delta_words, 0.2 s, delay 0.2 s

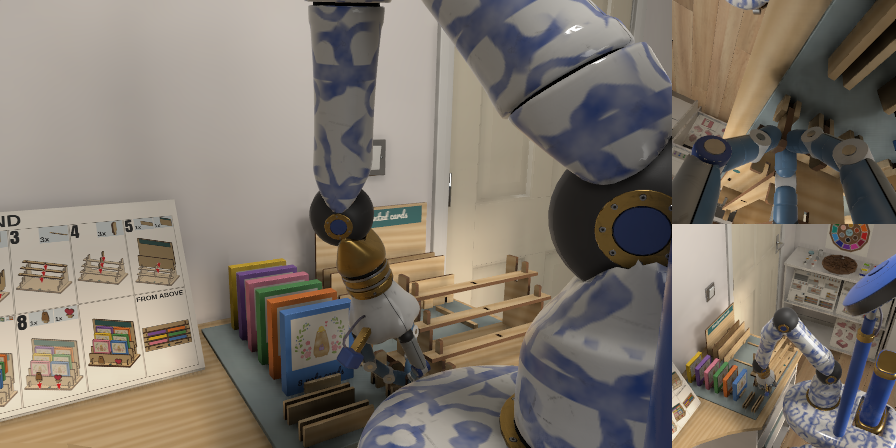R 96 322 581, 36 91 19, -48 0 88, 3, tips 0 -11 147, 6 6 145, -7 6 144. Base. Camera 382, 0 19 98, 100 1 0

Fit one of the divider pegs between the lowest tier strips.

R right 4 up 29 away 2 ccw 2 close 3t500513493i494490494m506491495
